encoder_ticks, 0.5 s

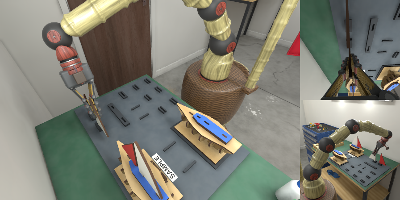R joints 6 33 17 61 24 75 -110, 739 38 915, -5 41 -91, -99 -11 1, 5. Torso joints 56. Base. Camera 765 501 1361, -36 -63 -69, -85 52 -4
2116,2423,2244,2746,2325,2905,796,5,56,0,0,2048

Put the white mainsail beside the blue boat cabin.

2110,2393,2214,2736,2320,2966,831,0,57,0,0,2048
